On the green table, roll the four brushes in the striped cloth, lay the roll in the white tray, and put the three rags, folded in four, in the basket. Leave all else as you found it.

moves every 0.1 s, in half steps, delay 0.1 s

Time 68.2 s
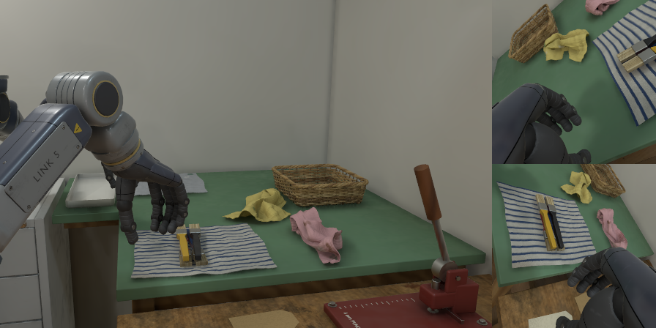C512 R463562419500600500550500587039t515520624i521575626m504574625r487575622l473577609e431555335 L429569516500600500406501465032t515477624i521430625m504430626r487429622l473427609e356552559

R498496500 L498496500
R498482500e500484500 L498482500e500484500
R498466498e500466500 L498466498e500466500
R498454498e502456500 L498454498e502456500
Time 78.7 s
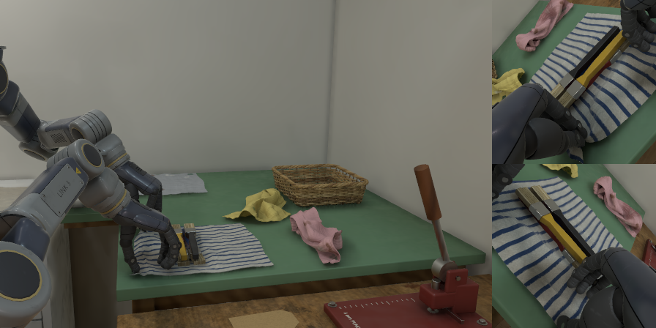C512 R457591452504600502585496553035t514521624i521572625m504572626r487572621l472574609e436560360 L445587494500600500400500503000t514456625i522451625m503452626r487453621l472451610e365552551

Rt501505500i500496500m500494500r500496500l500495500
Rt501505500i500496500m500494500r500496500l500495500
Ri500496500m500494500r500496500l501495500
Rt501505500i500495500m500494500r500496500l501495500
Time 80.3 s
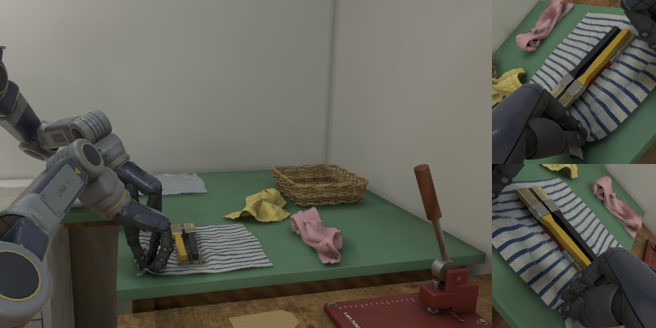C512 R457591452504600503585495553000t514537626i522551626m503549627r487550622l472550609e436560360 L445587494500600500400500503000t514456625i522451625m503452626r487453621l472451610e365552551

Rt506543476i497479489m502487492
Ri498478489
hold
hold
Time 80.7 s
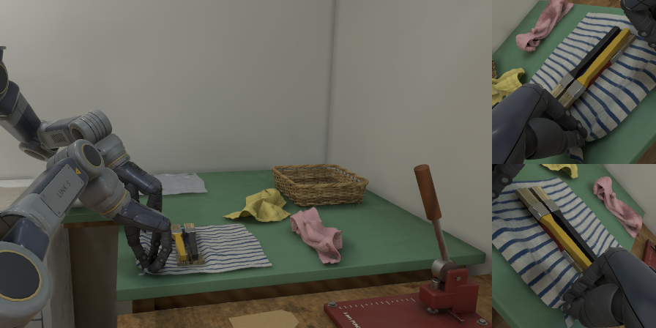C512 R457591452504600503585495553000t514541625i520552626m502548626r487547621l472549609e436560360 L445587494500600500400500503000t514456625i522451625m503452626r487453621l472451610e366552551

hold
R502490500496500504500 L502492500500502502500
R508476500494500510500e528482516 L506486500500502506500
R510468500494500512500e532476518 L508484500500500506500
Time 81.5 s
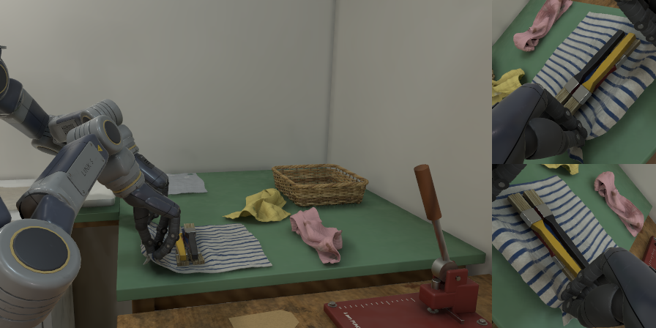C512 R460584452492600495585510552000t515542625i522552626m502548626r487547621l472549609e444554366 L448582495491600500401491503000t514456625i522451625m503452626r487453621l472451610e375547553

R518486504494500512500 L520484504500500514500
R516486504494500512500 L518486504500500514500
R516486504494500510500 L518486504502500514500
R518490504492500510500 L520490504502500514500e542474498
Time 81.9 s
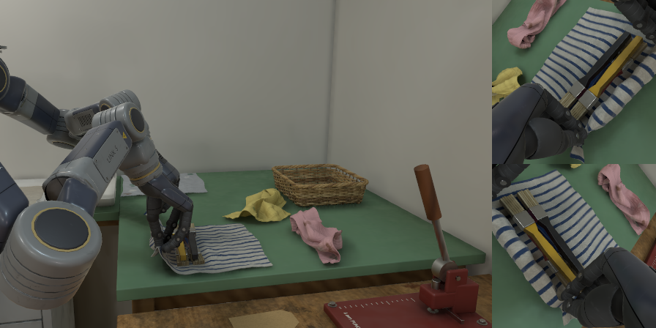C512 R464581453483598490583520552000t515542625i522552626m502548626r487547621l472549609e448550370 L452579496479598501402479503000t514454625i522451625m503451626r487453621l472451610e385543552

R522494504492500512500 L524492504500500514500e540476496
R524496504492500514500 L526494506500500514500e538480492
R524496504492500514500 L526496504502500514500e538480490
R522496504492500512500 L524496504502500514500
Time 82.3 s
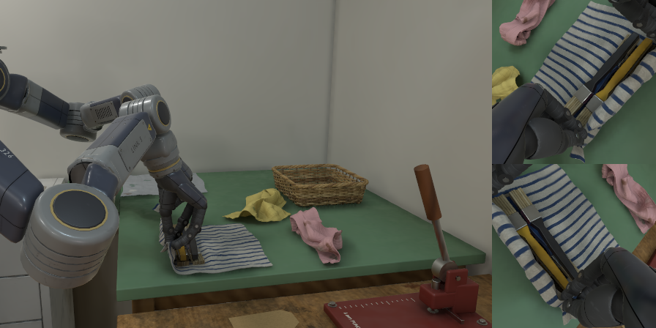C512 R469580454473595483581531550000t515542624i522552626m502548626r487547621l472549609e452546375 L458578497469595501405469503000t514454625i522451625m503451626r487453621l472451610e393538551

R520496504494500512500 L524496504502500514500
R520500504494500512500 L524500504500500514500
R522504504492500512500t505538478 L524506506500500514500
R522506504492500512500 L522508506502500514500
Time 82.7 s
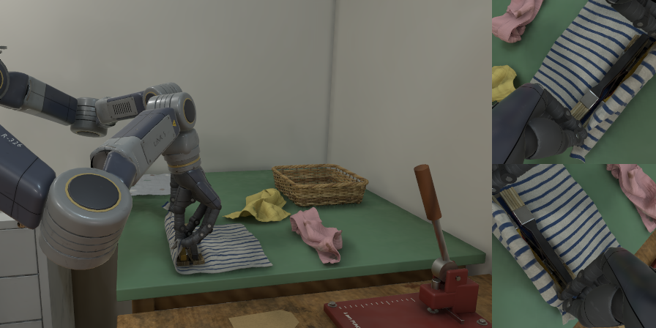C512 R473579455466592479578540548000t515543624i522552626m502548626r487547621l472549609e454544379 L462578498459591501409459503000t514454625i522451625m503451626r487453621l472451610e399535549

R520506504492500512500 L522508504502500514500
R520508504492500512500 L522508504502500514500
R518506502494500512500 L520508504500500514500
R510502500496500508500 L512506502500500508500
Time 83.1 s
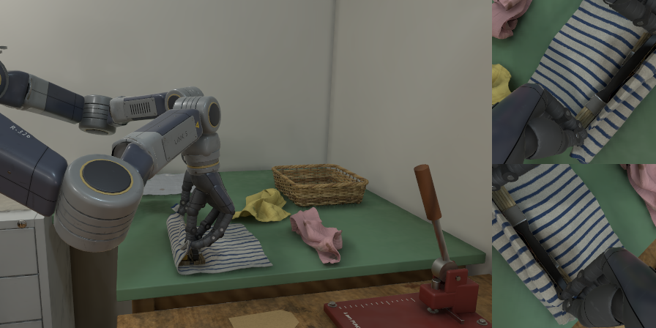C512 R477581457457586473573551545000t515543624i522552626m502548626r487547621l472549609e456541384 L467580500449586502414449503000t514454625i522451625m503451626r487453621l472451610e406533545

R502500500 L502502500
L498498500
hold
R500500498 L500500500
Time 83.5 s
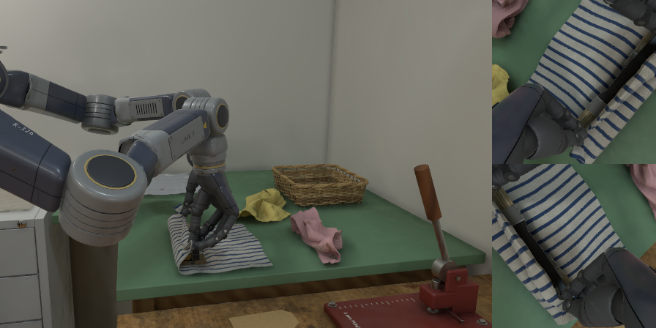C512 R478581457455585472572553545000t515543624i522552626m502548626r487547621l472549609e457540386 L468580500447585502415447503000t514454625i522451625m503451626r487453621l472451610e408533543

R506504500498500504500 L506504502502500506500
R512506502494500510500 L514508502502500512500
R516506504492500512500 L518510504502500514500
R516506504494500510500 L516510504500500512500
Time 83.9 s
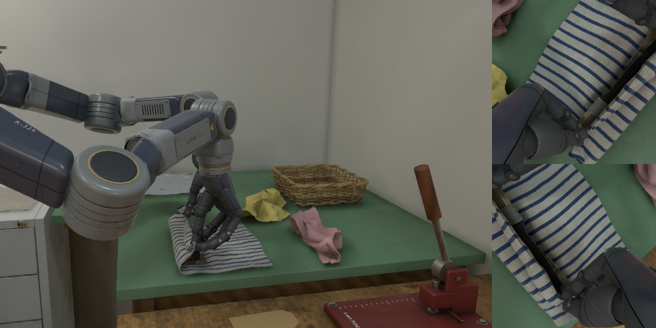C512 R480582457450581469569559543000t515543624i522552626m502548626r487547621l472549609e458538391 L471582501441581502419441502000t514454625i522451625m503451626r487453621l472451610e412532540

R514508502494500510500 L514508502500500510500
R512508502494500508500 L512508502500500510500
R512508502496500508500 L512508502502500510500
R512508502496500506500 L512510502502500508500
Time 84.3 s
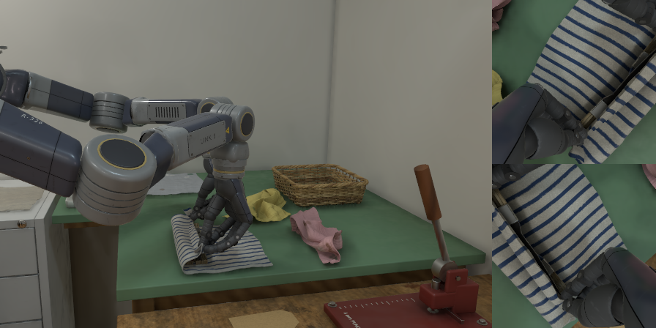C512 R483584458445576466565564540000t515543624i522552626m502548626r487547621l472549609e458536395 L473584501435576502424435503000t514454625i522451625m503451626r487453621l472451610e415531536

R508506500
hold
R498498498500500500500 L498500500
hold
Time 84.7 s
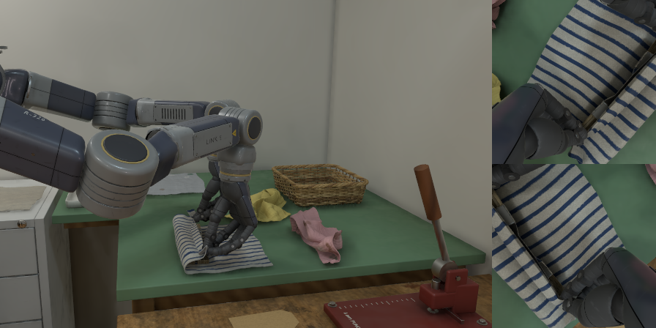C512 R485585459444575465564566539000t515543624i522552626m502548626r487547621l472549609e458535398 L475585502433574502426433502000t514454625i522452625m503451626r487453621l472451610e418530534

hold
R498500498
hold
hold
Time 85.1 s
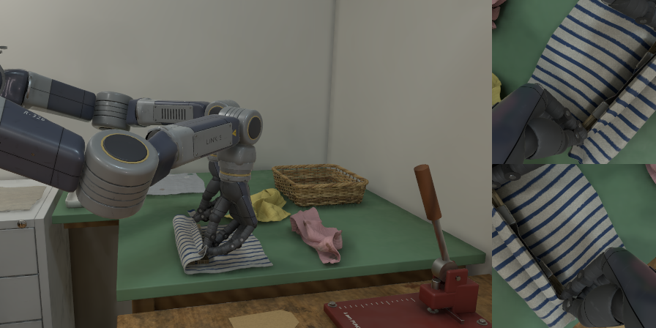C512 R484585458443575465563567539000t515543624i522552626m502548626r487547621l472549609e458535398 L475585502433575502425433502000t514454625i522452625m503451626r487453621l472451610e418530534

Rm503488493 Lt507460477
Rt504530484i497482492m502493495r500503500l500503500 L498498500t505469484i497515493m502509494r500497501l500498500
R498498498t501509494i498499498m501504498r500508500l499509501 Lt502493496i499501498m501496498r500491501l499490501
Rt500490500i499508499m501513500r500512500l500516501 Lt501510499i500486501m501487499r500489500l499482501
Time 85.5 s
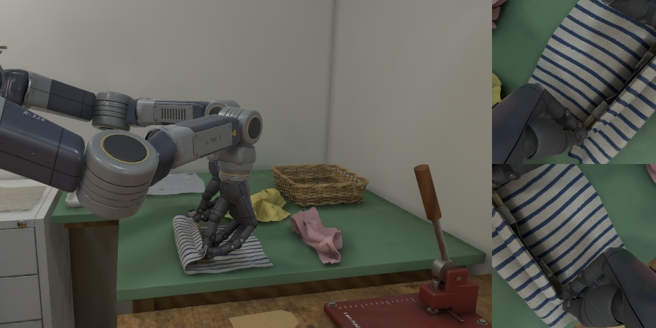C512 R484585458443575465564567539000t515543624i522553626m503549626r487549621l472551609e458535398 L475585502433575502425433502000t514453624i523451625m504450626r487451622l472450610e418530534

Rt500485501i499511499m501514500r500515501l500512500 Lt500517500i498485500m500486499r500487500l500486500
Rt500483502i500511499m502514500r500509500 Lt501520500i498486500m500488499r500490500l501494499
R498498500t500491501i500506500m501506500r500506500l501504499 Lt500512501m500495500l501498499
Rt500498500 Lt500504500i500498500m500499500
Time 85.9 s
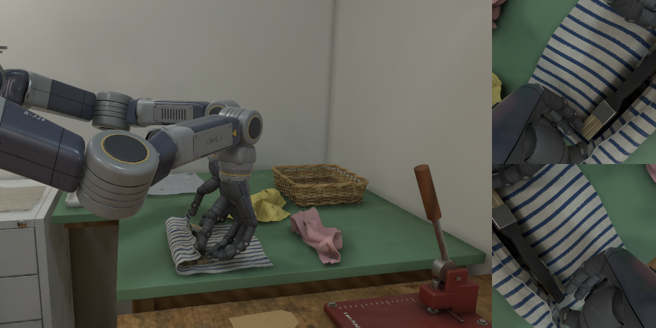C512 R485585458443575465563567539020t515529625i521565625m504565625r487563622l472564609e458535398 L475585502433575502425433502020t515470624i521435625m504435625r487437622l472435610e418530534

Ri500499500m500499500 Li500501500m500501500
L498496498m500501500
R498496498 Lt500499500m500501500
L498496498
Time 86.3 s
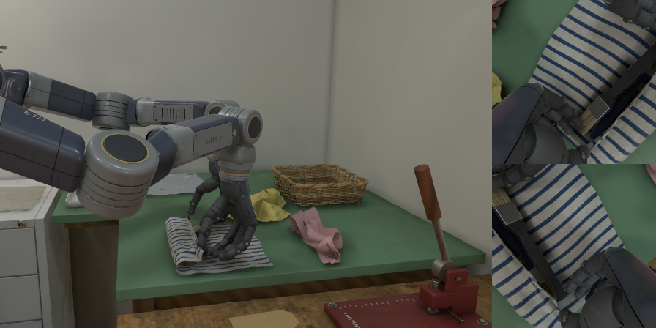C512 R484585458443575465563567539021t515529624i521565625m504565625r487565622l473567609e458535398 L475584502433575502425433502021t515471624i521435625m504435625r487436622l472434609e418530534

hold
R504498500502500498500 L504498502500500498500
R514500502504500494500e504492502 L512500504500500494500
R520502504504500492500e502490498 L518502504498500492500
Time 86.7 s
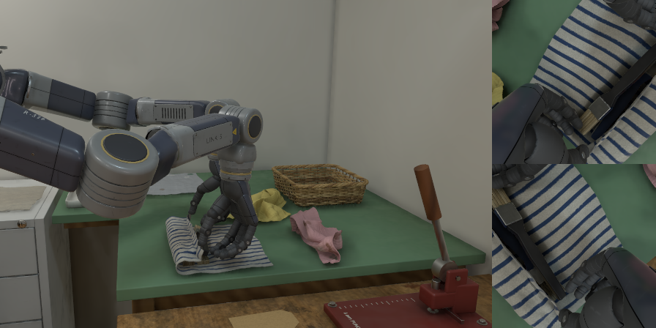C512 R485584459444576466564566540021t515529624i521565625m504565625r487565622l473567609e458535398 L476584502434575502425434502020t515471624i521435625m504436625r487436622l472434609e418530534

R518502504504500492500 L518502504498502490500
R516502504504500492500 L518502504500502490500e502494500
R518500504506500490500t500497500i500503500m500502500r500503500l500503500 L516502504500500490500t500503500i500497500m500497500r500496500l500496500e502494500
R522494502510500484500t500492500i500508500m500507500r500508500l500508500 L520494504500498482500t500508500i500492500m500492500r500492500l500492500e492498510
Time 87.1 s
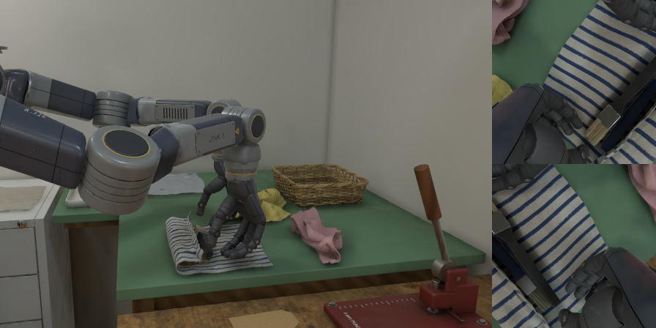C512 R490585460449580468568560542021t515529624i521565625m504565625r487565622l473567609e459534398 L480585503440580502420440503020t515471624i521435625m504436625r487436622l472434609e418529534

R524486504514500478500 L522486506498500474500l500492500
R524480504516500474500 L522480506498500468500
R524478504516500472500 L522480506498500466500
R524480504516500472500 L522480506498500468500
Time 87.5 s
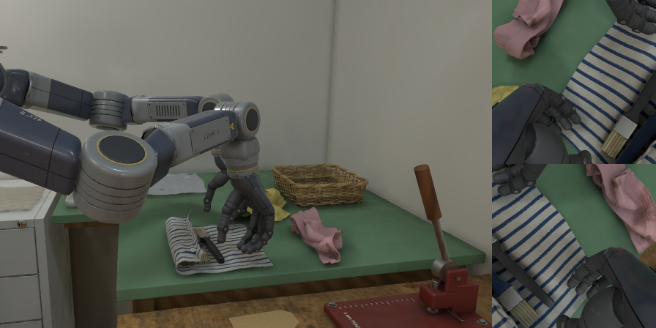C512 R496582462463590477577543547035t515522624i521572625m504572625r487573622l473575609e459535392 L486583505457590501410457503035t515478624i521428625m504428625r487428622l472425609e415530538

R524482504518500472500 L522480506498500468500
R520486502516500474500 L518486504500500470500
R512492500514500476500 L512492504500500472500
R510496500514500478500 L508496502498500474500e472514518
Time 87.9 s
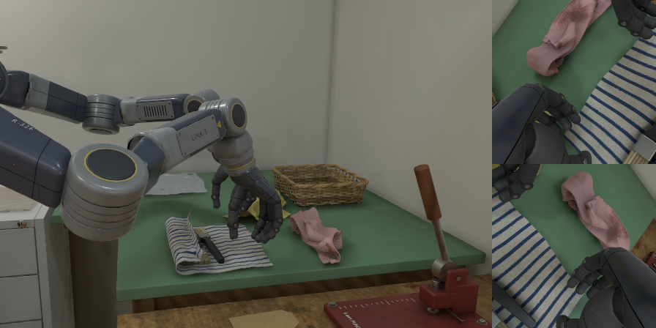C512 R502579463482598489583521551036t515521624i521572625m504572625r487573622l473575609e458538385 L492580506479598501402479504036t515478624i521427625m504428625r487428622l472425609e408533543

R508496500514500478500 L508496502498500474500
R510496502514500478500e488516474 L508496504498500474500
R510496502514500478500e488516476 L508496502498500476500
R506498500508500486500 L506496502500500482500
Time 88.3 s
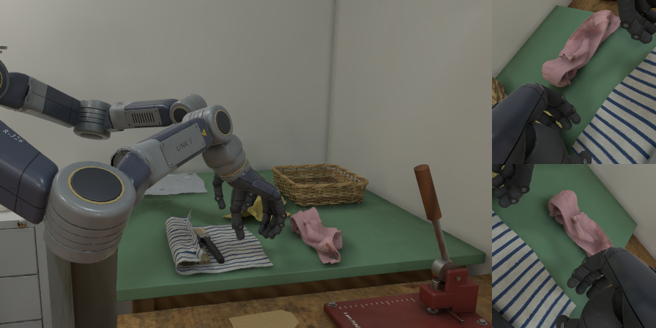C512 R506579464501600501585499553036t515521624i521572625m504572625r487573622l473575609e455543377 L495579507500600500400500504036t515478624i521427625m504428625r487428622l472425609e400538547

R500498498
R498498498500500498500
hold
hold
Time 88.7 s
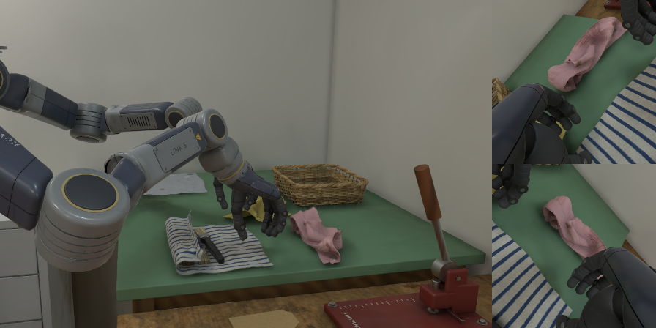C512 R506579464504600502585496553036t515521624i521572625m504572625r487573622l473575609e454544376 L496579507504600500400504504036t515478624i521427625m504428625r487428622l472425609e399539547

R474486472500492502500 L478488488500494502500t500498500i500503500m500502500r500502500l500502500
R450474444500482502500 L460478476500490502500t500495500m500501500l500503500
R440468430498478502500 L454472472500490502500t501483496i500509498m500504499
R438468430498478502500e472500430 L454474472500490502500t500496500i500503500m500501500
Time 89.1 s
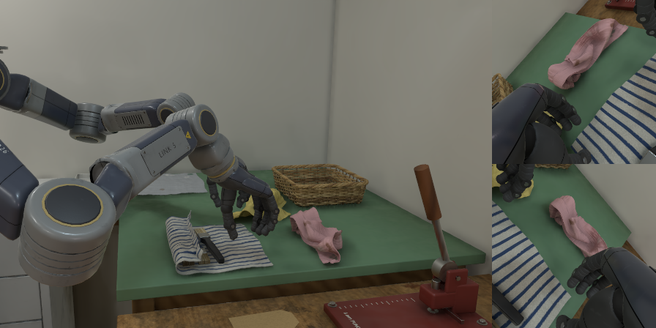C512 R500575457503600502580497560036t515521624i521572625m504572625r487573622l473575609e452545370 L490576504503600500400503499031t515475624i521430625m504429625r487429622l472427609e398539548

R440468432498478502500e468498428 L456474474500490502500t501487497i500508498m500505499
R440470432498480502500e466498436 L456476474500490504500t499508502i500497501m500500501
R440470432498480504500 L456474474500490504500
R444470436498480504500 L458476474500490502500e506490502
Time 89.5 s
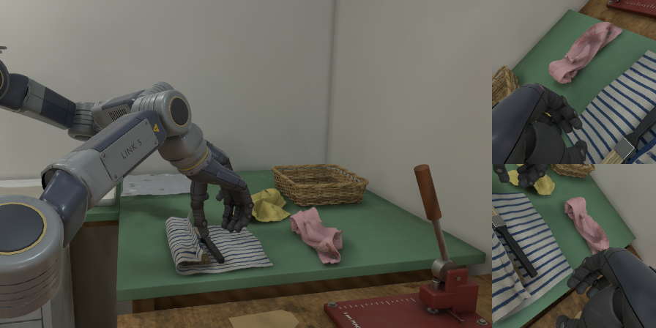C512 R486568440501600501569498573036t515521624i521572625m504572625r487573622l473575609e443546351 L480570498501600500400501490024t515471624i521433625m504431625r487430622l472428609e398538548

R464480460498486502500 L474484484
R486492486 L490494496
hold
hold
